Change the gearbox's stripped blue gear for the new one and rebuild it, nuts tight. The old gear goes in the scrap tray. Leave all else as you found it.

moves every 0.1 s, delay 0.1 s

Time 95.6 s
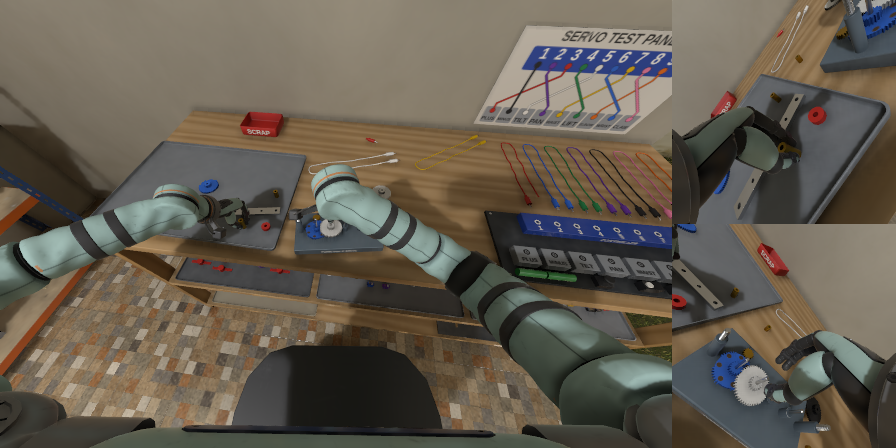C556 R497613336500600500494500600030t513518604i520561606m505561606e563599290 L434632341500600500463500407006t513471604i520454606m505452605e377572265 E501548

hold
Li499502499
hold
hold
hold
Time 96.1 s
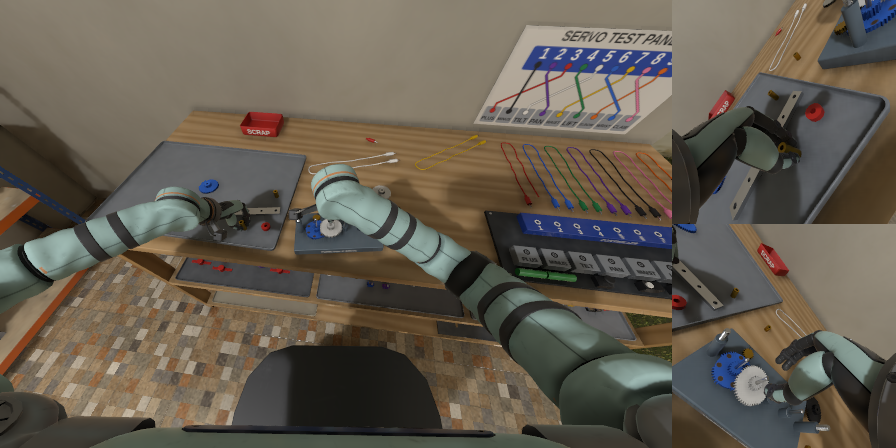C556 R497612336500600500494500600030t513518604i520561606m505561606e563599290 L434633341500600500463500407006t513472604i520453605m505452605e377572265 E501548

hold
R502499499
L502498499
hold
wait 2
R501502499 Lt500496499i500502499m500502499
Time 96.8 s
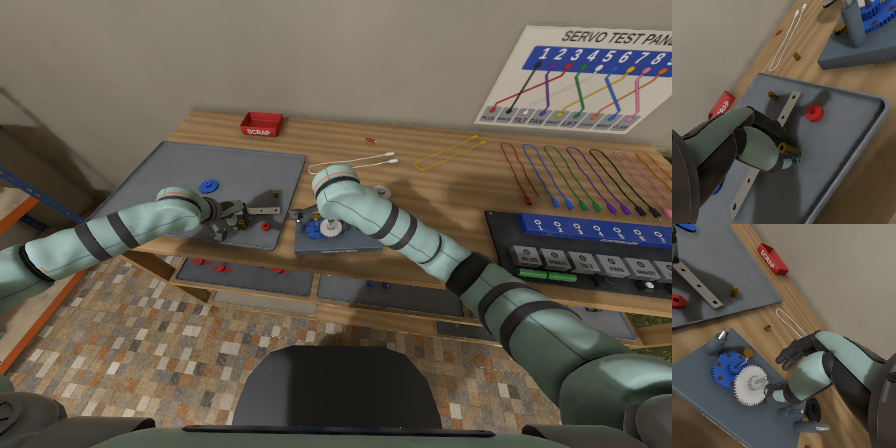C556 R497613336500600500494500600030t513518604i520561606m505561606e563599290 L434633341500600500463500407006t513472604i520453605m505451606e377573265 E501548

R501506499 L501497499t500501500i500501500m500501500
R501511499 Li500499500m500499500
R501516498 L501497499t500502500i500498500m500498500
R501517498 L500494499t500502500i500497500m500497500
R501515499 L501488499t500503500i500496500m500497500
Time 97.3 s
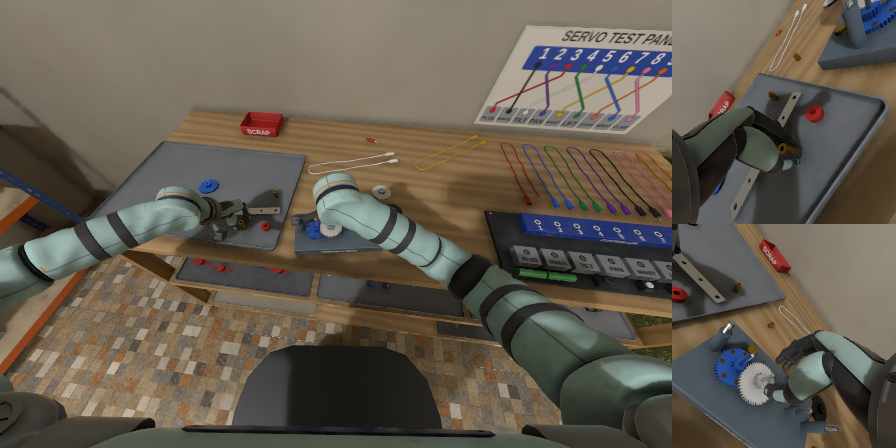C556 R497619336500600500494500600030t513518604i520561606m505561606e565601288 L434633341500600500463500407010t512474605i520452605m506450606e377572265 E501548

R501514499 L501482499t500507500i500490500m500492500
R501513499t500502501i500496500m500497500 L501478499
R501509499t500504501i500494500m500494500 L501480499t500504500
R501505499i500493500 L501486499
Rt500506500i500493500m500494500 L500492499
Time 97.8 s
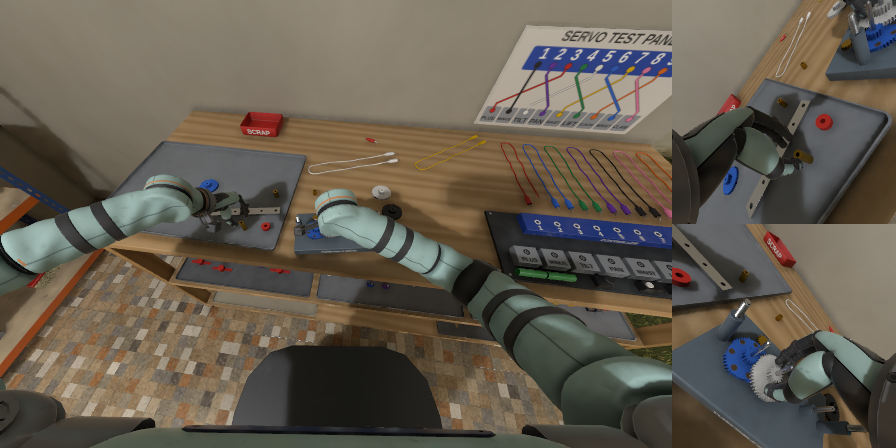C556 R497627336500600500494500600024t513520605i520557606m505557606e566603287 L434624341500600500463500407026t512480605i520442605m506442606e376567266 E501548

Rt500506500i500493500m500494500
Rt500506499i500493499m500494499
Rt500506499i500498499m500494499
Rt500506500m500500499
R501500498t500505499i500495499m500498499
